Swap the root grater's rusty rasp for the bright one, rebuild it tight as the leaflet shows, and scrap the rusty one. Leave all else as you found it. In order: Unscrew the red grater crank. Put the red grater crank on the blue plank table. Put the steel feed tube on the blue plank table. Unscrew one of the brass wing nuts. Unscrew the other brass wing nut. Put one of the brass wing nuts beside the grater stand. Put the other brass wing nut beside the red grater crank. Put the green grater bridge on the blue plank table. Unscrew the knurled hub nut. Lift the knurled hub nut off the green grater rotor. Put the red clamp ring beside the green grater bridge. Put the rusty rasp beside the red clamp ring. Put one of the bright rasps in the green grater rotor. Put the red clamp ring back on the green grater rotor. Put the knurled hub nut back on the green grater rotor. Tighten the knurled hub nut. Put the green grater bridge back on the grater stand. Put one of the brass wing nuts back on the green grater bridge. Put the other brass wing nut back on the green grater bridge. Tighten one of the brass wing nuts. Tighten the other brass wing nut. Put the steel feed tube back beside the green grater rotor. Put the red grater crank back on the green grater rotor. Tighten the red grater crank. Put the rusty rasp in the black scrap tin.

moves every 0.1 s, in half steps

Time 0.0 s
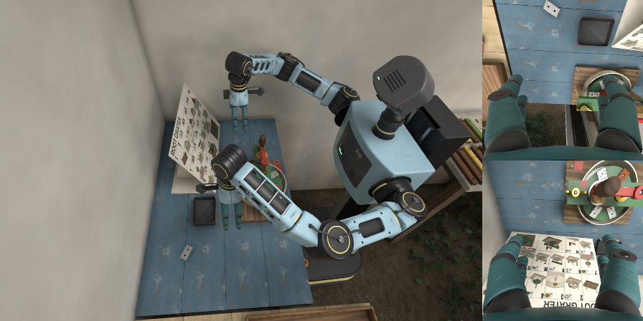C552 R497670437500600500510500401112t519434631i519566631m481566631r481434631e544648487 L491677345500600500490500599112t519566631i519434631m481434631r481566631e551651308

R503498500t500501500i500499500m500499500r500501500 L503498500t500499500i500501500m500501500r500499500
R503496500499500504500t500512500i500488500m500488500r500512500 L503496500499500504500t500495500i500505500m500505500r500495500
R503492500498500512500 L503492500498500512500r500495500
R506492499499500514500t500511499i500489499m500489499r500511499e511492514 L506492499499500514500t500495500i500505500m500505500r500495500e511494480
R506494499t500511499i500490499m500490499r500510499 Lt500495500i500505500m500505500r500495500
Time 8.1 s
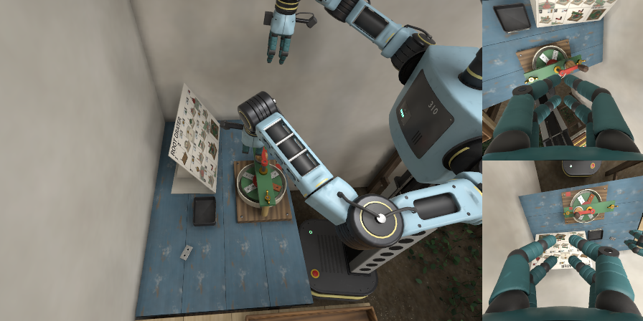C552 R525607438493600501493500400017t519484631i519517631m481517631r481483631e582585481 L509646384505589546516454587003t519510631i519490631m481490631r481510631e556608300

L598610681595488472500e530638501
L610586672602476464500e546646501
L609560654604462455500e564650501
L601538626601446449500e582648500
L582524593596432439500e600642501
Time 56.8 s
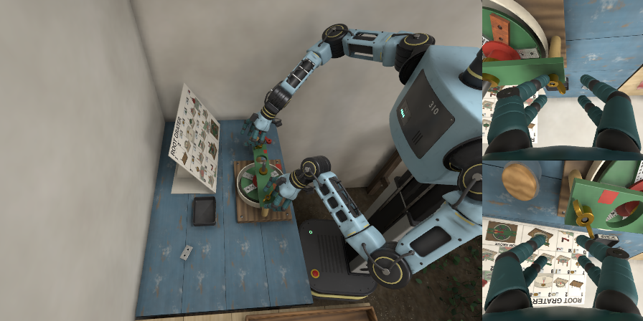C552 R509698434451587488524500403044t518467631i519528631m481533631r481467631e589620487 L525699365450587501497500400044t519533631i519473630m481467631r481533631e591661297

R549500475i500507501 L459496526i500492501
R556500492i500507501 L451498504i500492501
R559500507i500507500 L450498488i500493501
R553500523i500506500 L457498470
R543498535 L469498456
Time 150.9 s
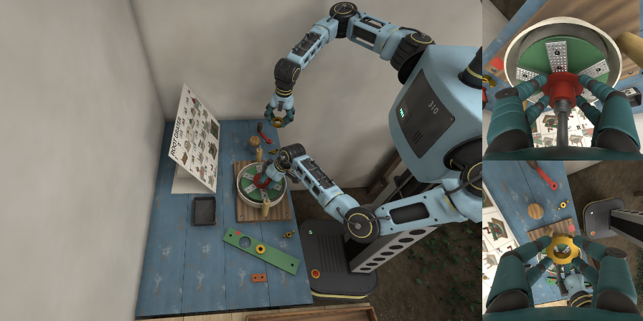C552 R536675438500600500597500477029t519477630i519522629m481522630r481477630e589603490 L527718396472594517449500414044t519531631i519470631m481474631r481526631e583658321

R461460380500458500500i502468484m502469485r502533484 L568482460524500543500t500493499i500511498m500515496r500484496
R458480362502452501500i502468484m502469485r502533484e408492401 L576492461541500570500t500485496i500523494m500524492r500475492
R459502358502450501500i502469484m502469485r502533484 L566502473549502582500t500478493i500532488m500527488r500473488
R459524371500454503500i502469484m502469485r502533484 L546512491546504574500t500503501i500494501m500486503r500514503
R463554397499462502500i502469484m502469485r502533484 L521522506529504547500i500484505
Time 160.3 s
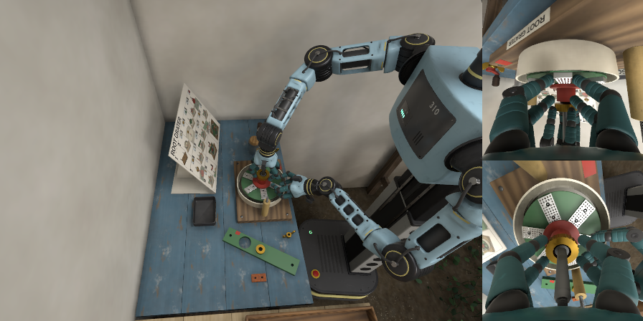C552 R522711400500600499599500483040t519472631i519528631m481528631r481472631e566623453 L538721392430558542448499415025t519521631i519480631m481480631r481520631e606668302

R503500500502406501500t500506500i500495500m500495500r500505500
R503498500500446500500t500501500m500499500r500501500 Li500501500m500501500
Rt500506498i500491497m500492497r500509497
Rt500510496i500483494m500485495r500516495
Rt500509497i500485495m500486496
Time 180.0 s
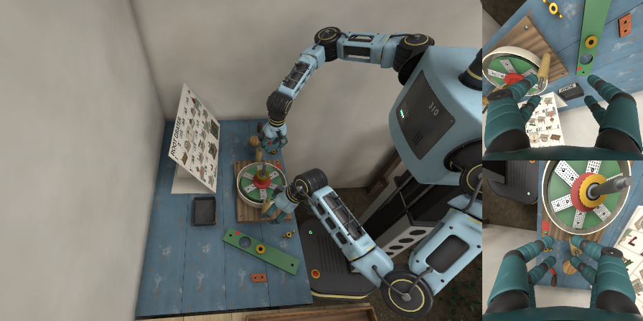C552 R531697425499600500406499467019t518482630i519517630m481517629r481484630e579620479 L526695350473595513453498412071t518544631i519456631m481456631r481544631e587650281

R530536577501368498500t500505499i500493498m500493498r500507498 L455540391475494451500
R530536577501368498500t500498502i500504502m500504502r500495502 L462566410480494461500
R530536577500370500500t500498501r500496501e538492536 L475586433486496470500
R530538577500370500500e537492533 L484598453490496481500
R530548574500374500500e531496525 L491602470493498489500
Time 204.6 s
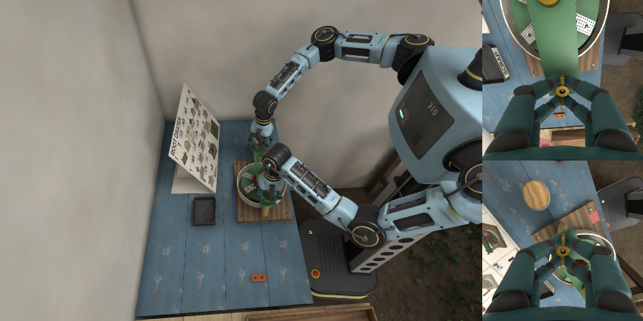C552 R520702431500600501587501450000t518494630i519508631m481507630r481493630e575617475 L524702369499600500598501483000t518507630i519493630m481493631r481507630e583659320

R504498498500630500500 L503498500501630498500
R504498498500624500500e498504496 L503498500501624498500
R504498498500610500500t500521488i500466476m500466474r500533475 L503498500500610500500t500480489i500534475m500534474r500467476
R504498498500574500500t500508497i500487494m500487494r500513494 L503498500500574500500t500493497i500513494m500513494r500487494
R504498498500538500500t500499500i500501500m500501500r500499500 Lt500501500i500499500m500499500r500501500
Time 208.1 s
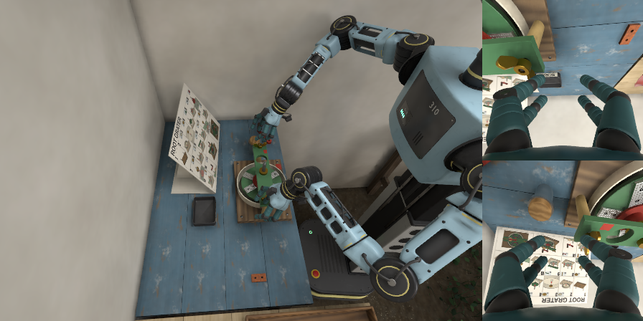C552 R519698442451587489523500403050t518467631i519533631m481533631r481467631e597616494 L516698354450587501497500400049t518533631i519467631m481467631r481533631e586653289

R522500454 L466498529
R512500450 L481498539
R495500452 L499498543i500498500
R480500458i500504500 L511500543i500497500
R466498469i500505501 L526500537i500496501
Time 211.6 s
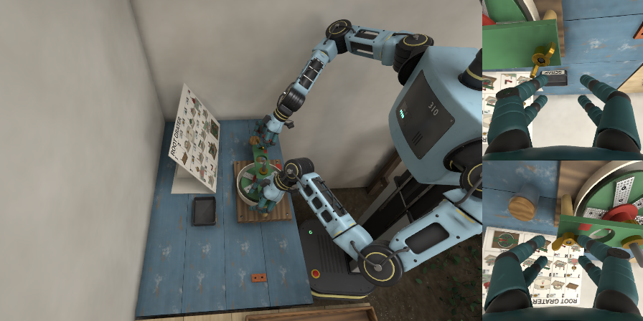C552 R519699432452587489523500403047t518467631i519530631m481533631r481467631e593619491 L514699363450587501497500400045t518533631i519471631m481467631r481533631e582654296

R451498481i500507501 L543500533i500494501
R450498501i500505500 L553500517i500494500
R454498519i500504500 L560500502i500494500
R462498536i500502500 L558500486i500495500
R471498548i500499500 L551500472
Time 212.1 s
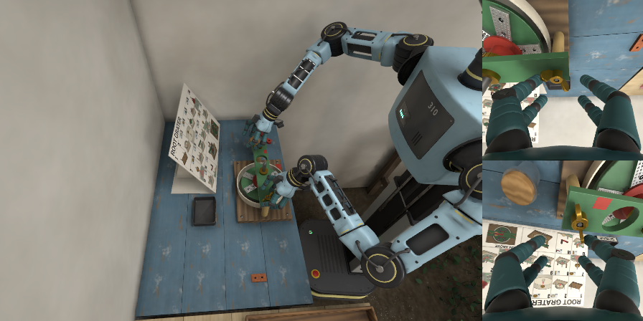C552 R509699435452587489523500403055t518467631i519538631m481533631r481467631e588619487 L525699365450586502497500400053t518533631i519464631m481467631r481533631e585657296

R487498554 L533500457
R505498553i500496500 L512500448i500501500e512484453
R526498544i500494500 L492500447i500503499
R542498531i500493500 L475500454i500505499
R553500515i500493500 L461500466i500506499
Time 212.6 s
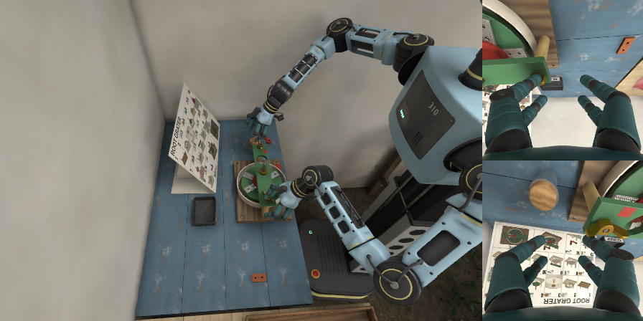C552 R512699444451587489523500403052t518467631i519536631m481533631r481467631e593617492 L525699355450587502497500400054t518533631i519462631m481467631r481533631e588654287

R555500499i500493499 L451500478i500507500
R550502479 L445498494i500507500
R543502463 L443498510i500506500
R530502450 L454498527i500503500
R518500443i500503501e479510485 L470498540
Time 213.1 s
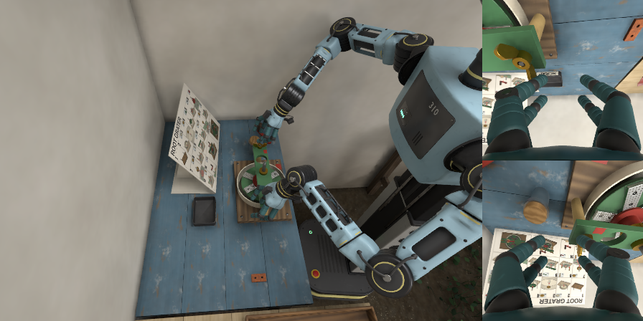C552 R521699439452587489523500403044t518467631i519528630m481533631r481467631e597618494 L513699356450587501497500400045t518533631i519471631m481467631r481533631e584653290

R499500445i500504501e465508477 L492498548i500498500
R481498451i500506501 L511500550
R464498465i500507501 L527500543i500495501
R452498479i500507501 L539500534i500494501
R450498498i500506500 L552500519i500493501
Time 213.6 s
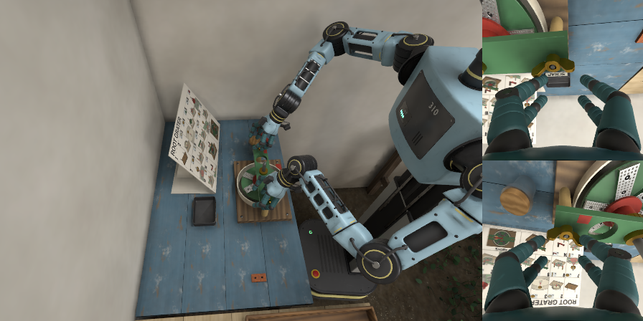C552 R515699431452587489523500403050t518467631i519533631m481533631r481467631e590619489 L517699365450587501497500400046t518533631i519470631m481467631r481533631e582655298

R452498518 L560500505i500493501
R461498535i500503500 L560500487i500494500
R471498548i500501500 L551500472
R487498554i500499500 L534502458
R503498554i500496500 L515502450i500501500
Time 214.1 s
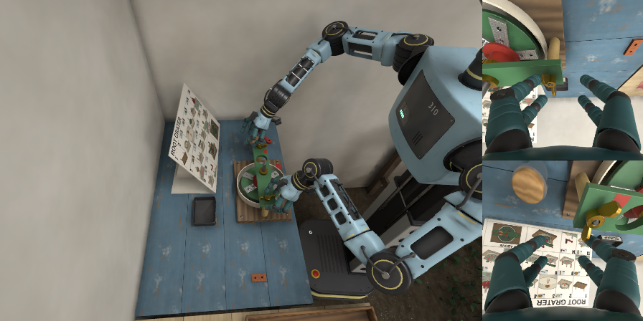C552 R508699439452587489523500403056t518467631i519539631m481533631r481467631e588619488 L527699361450586502497500400055t518533631i519462631m481467631r481533631e587656292

R525498546i500495500 L493500448i500503500
R540498533i500493500 L477500453i500505500
R551500516i500492500 L462500464i500506500
R554502500i500493500 L452500476i500507500
R551502482i500494500 L445498494i500507499
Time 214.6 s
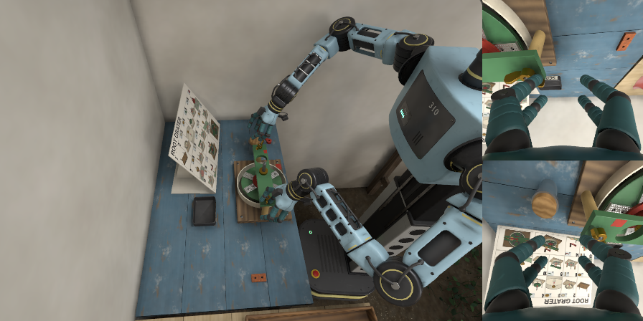C552 R517699445451587489523500403048t518467631i519531631m481533631r481467631e596617493 L521699354450587502497500400052t518533631i519465631m481467631r481533631e587654287

R545500464 L442498507i500507499
R532500448i500500499 L453498526
R521500442i500503500e479508485 L468498539
R500500443i500505500e466508478 L489498548i500499501
R482500449i500506501e460508473 L508498550i500497501
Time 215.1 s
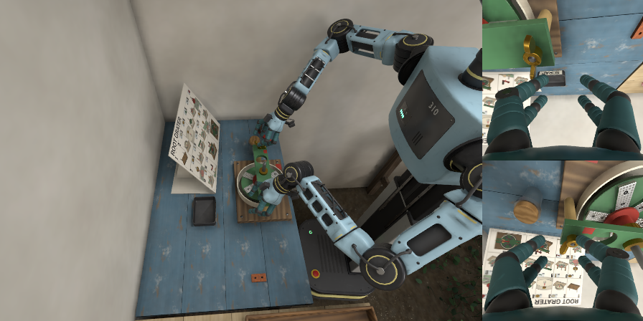C552 R521699434452587489523500403044t518467631i519527630m481533631r481467631e595619492 L513699361450587501497500400044t518533631i519473630m481467631r481533631e582653294

R464500465i500507501e460510470 L526500544i500495501
R452498479i500508501e463504472 L539500534i500494501
R450498501i500507501 L552500519i500493501
R452498518i500505500 L561500504i500493501
R463498532 L557500490i500494500
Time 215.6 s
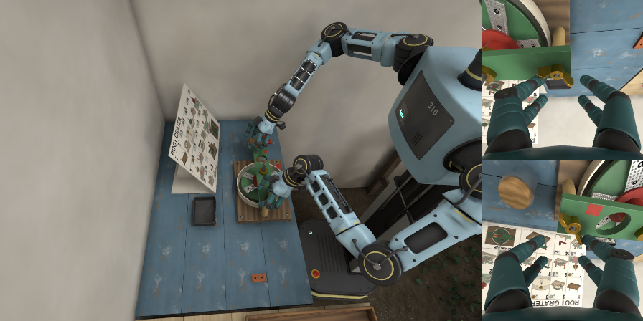C552 R511700433452587489523500403054t518467631i519537631m481533631r481467631e588619487 L522699366450587502497500400051t518533631i519466632m481467631r481533631e583656297

R475498537 L546500478i500496500
R488498534i500498500 L527502476
R495498525i500496500 L513502477i500501500
R500498516i500494500 L504500485
Ri500493500 Li500504500
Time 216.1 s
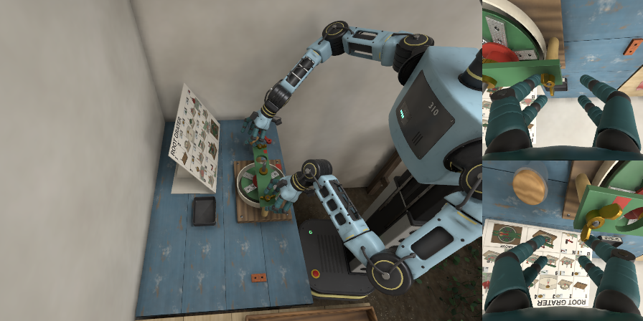C552 R508699439452587489523500403055t518467631i519538631m481533631r481467631e589619488 L526699362450587502497500400054t518533631i519462631m481467631r481533631e587656292

Ri500493500
Ri500493499 Li500505499
Ri500493499 Li500506499
Ri500493499 Li500507499
R503494500 L501494498
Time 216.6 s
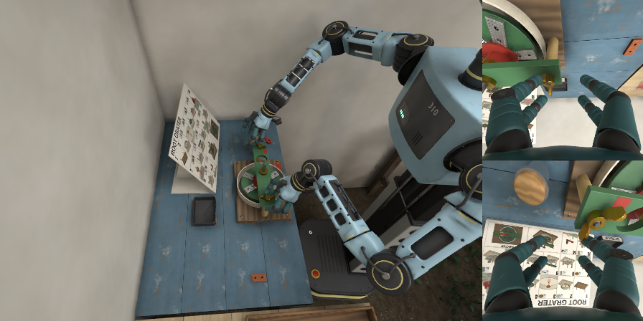C552 R508700439452587489523500403050t518467631i519534631m481533631r481467631e589619488 L526699362450587502497500400052t518533631i519465631m481467631r481533631e587656292

R505476497501494498500i500494500 L503474500500490497500i500506500
R509456495504486493500t500506500i500498500m500494500r500506500 L500452503501478493500t500494500i500502500m500506500r500494500
R520454485511464478500t500512500i500501500m500488500r500512500 L498452509502448481500t500488500i500499500m500512500r500488500
R532470477516442461500t500512500m500488500r500512500 L496468515506420471500t500488500m500512500r500488500
R539490468525424451500t500503499i500493499m500495499r500505499 L492490519513396462500t500497499i500508499m500505499r500494499
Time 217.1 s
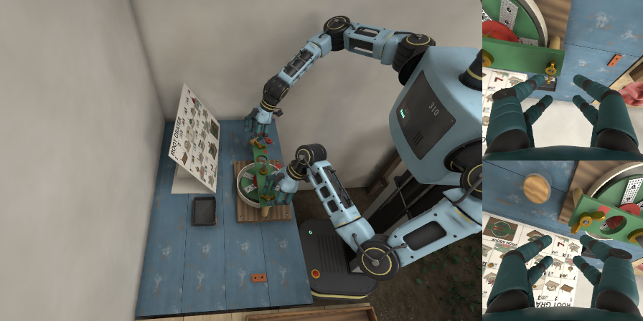C552 R512693437467594486544502410038t518478631i519533631m481523631r481478631e588614488 L526692363462592489530501405039t518522631i519466631m481478631r481523631e583657301

R543506463532416448500t500512495i500472493m500480493r500520493 L491502521520384460500t500488496i500529493m500520493r500479493
R543512463535418454500t500503500i500490500m500497500r500503500 L492510519528380463500t500497500i500509500m500503500r500497500
R539512465535430464500t500506499i500493499m500491498r500508498 L495512516532380470500t500496499i500505499m500507498r500493498
R527506476525454476500t500515495i500482492m500478490r500521490 L497512513533392478500t500486495i500517493m500520491r500480491
Rt500497502i500502502m500504502r500495502 L500510510531408487500t500502501i500500502m500495502r500505502
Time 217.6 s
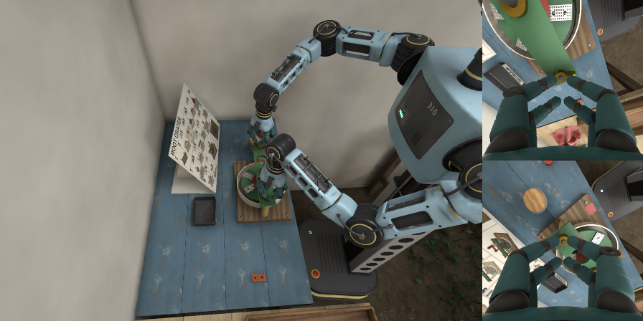C552 R520695431499600500582500443002t518491627i519509626m481506626r481494626e576613477 L524695367497600494592500462005t518510627i519489627m481494626r481506626e582658321

R508498496t500493503i500505503m500510504 L501506506521440494500t500506503
Re494496492 L500502503
Lm500494502
hold
Lr500501500
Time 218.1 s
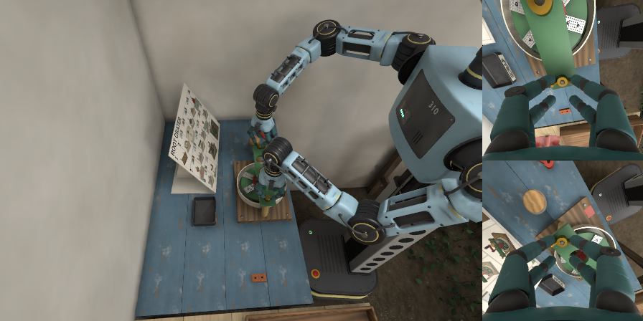C552 R520696431501600501583500444021t518481631i519518631m481518631r481481631e575613476 L524695368500600500598500480021t518519631i519481631m481481631r481519631e584659324

hold
hold
L504498498
hold
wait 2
R501516498500494503500 L501510498500480500500
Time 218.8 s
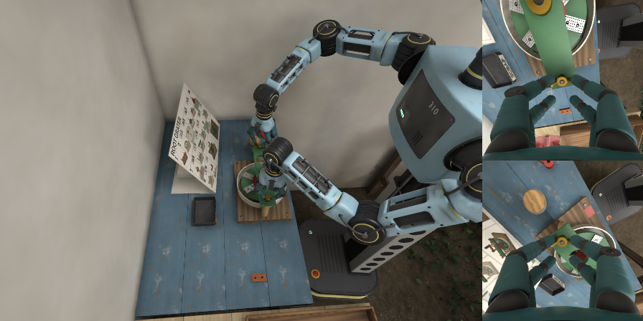C552 R520695431500600500583500444021t518481631i519518631m481518631r481481631e575613476 L524695368500600500598500480021t518519631i519481631m481481631r481519631e584659324

R501530498500490503500 L500524497503464500500
R501538498499488502500 L500534497503466500500
R501532498500498500500 L503536497500486500500
R501518498500526500500 L501524498499526502500
R501508498500560500500 L503512497499562502500
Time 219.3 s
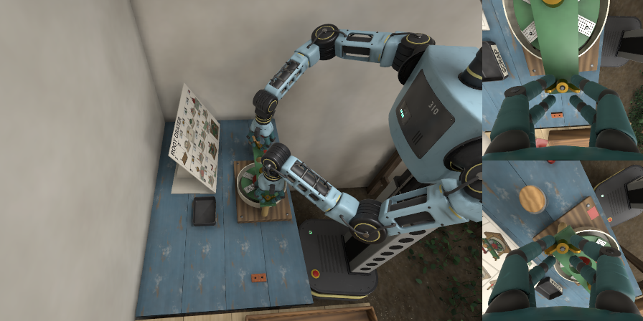C552 R520702431500600500584500445021t518481631i519518631m481519631r481481631e575616475 L524702368500600500600500493022t518519631i519481631m481481631r481519631e586660325

R501500498499590502500e498502499 L503502497502594501500
R501498498500608500500 L503500497500610500500
R504498498500616500500 L501500498500620500500
R504498498500618500500 L501500498500622500500
R504498498500620500500i500501500e500504497 L501500498500624500500
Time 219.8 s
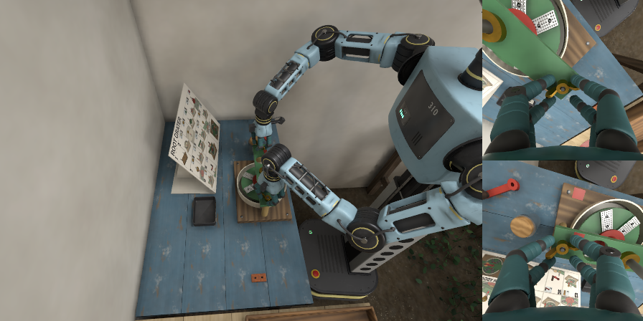C552 R520702431500600500522500402021t518481631i519518631m481519631r481481631e575617475 L524702368499600500564500424022t519519631i519481631m481482631r481519631e581658318

R503498500500620500500 L503498497500624500500m500499500
R501498498500620500500 L503498497500624500500
R501500498500620500500e500506497 L504498498501624498500
R503500500499620502500 L503498500501624498500
R503498500499620502500 L501498498500624500500
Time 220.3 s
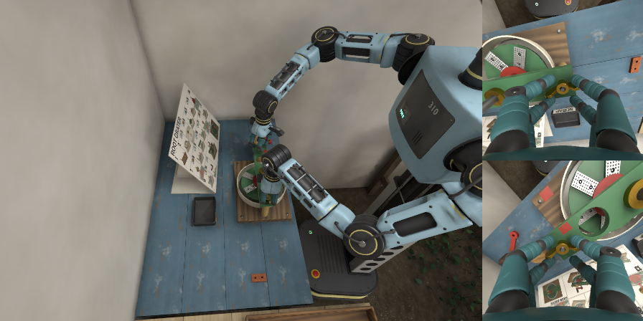C552 R520702431500600500437500422021t518481631i519519631m481519631r481481631e575617475 L524702368500600500477500403022t519519631i519481631m481481631r481519631e576653312

R503498500499620502500e498504499 L501500498500624500500
R503498500500620500500 L503498497500622500500
R501498498500620500500 L501498498500622500500
R501498498500620500500i500501501 L501498498500624500500
R501498498499620502500e500506497 L503500500500624500500
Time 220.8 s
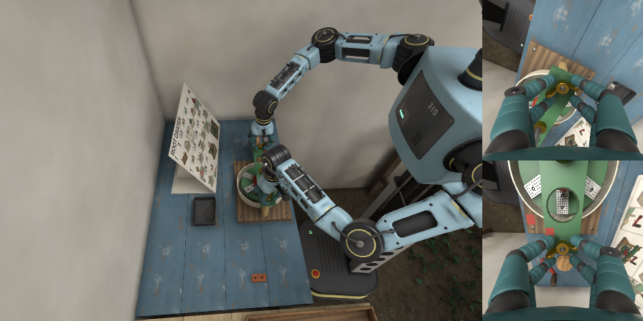C552 R520702431500600501400500501021t518481631i519518631m481519631r481481631e576619475 L524702368500600500408500460021t519519631i519481631m481481631r481519631e572648308

R504500498499620502500 L504498498500622500500
R504500498499614502500 L503498500500616500500
R504500498500600500500 L501498498500602500500
R501500498500568500500i500502500e498504496 L501500498502568501500
R501500498500536500500r500498501 L501498498502534501500
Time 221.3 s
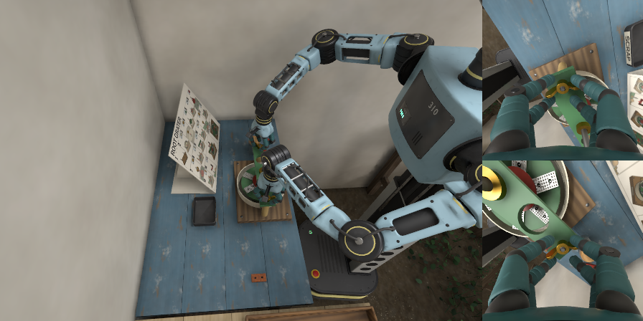C552 R520702431499600501428499570021t518481631i519518631m481519631r481482631e576620475 L524702368500600500408500538021t519519631i519481631m481481631r481519631e568644306

hold
Ri500503501
Rr500497501
L503500500500496500500
Rr500496501 L503500500500472500500m500500501
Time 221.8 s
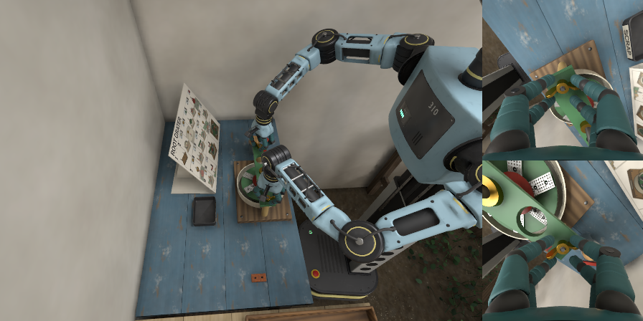C552 R520702431499600500431499572021t518481631i519518631m481519631r481483631e576620475 L524702368500600500409499541021t519519631i519481631m481481631r481519631e568643305

L501496498500444500500
L501478498500424500500
Ri500503500r500496501 L501462498500414500500m500500499
Ri500504500r500495501 L503466497501400498500m500500499
L503480497501386498500
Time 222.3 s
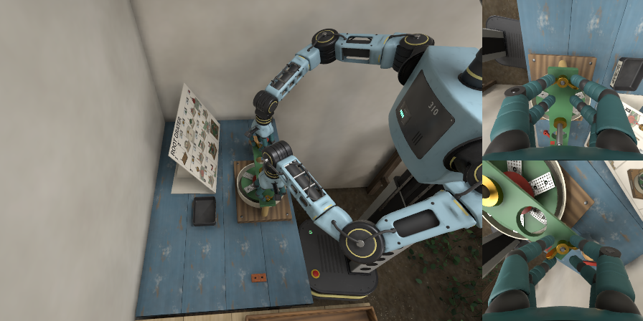C552 R520702431500600500431499572021t518481631i519518631m481519631r481482631e576620475 L524697368500600501402500481022t519519631i519481631m481481631r481519631e570645306

L503494497501376498500
Ri500504501 L501498498498374499500
Rr500494501 L503500500498374499500
L503500500498374499500
Ri500505501 L503500500500372500500
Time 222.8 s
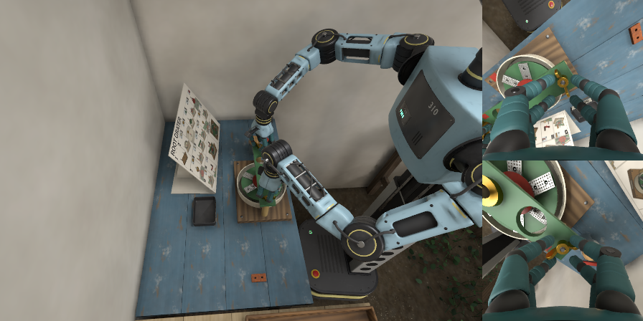C552 R520702431500600500431499572021t518481631i519518631m481519631r481482631e576620475 L524697368500600500458500409022t519519631i519481631m481481631r481519631e573650310

Rr500494502 L501500498500372500500
Rr500493502 L501500498500372500500
L503500497500372500500
Ri500505502 L503500500500372500500
Ri500506502 L504500498500374500500
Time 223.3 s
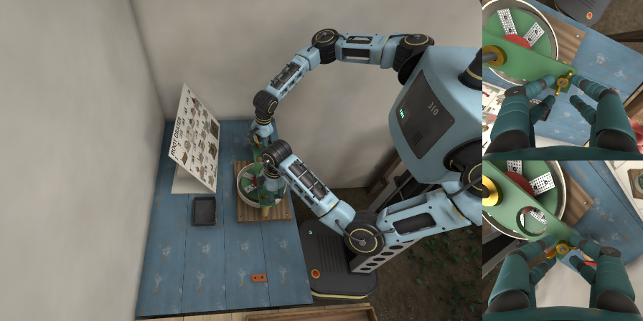C552 R520702431500600500431499572021t518481631i519518631m481519631r481482631e576620475 L524697368500600501551500414022t519519631i519481631m481481631r481519631e578655315

L501498498500374500500
Rr500493502 L501498498500376500500
Rr500492502 L501504498500384500500
L503510497499398502500
L503522497499432502500
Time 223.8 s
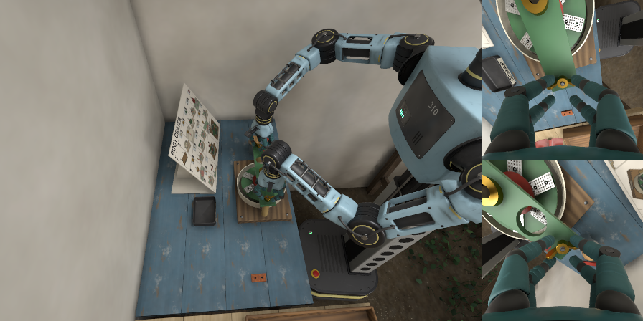C552 R520702431499600500431499572021t518481631i519518631m481519631r481482631e576620475 L524698368500600501598500483022t519519631i519481631m481481631r481519631e583659322

Ri500507501 L503532500499472502500
L501528498500522500500
L501516498500560500500
Rr500491502 L503504497502592501500
L503500497502610501500
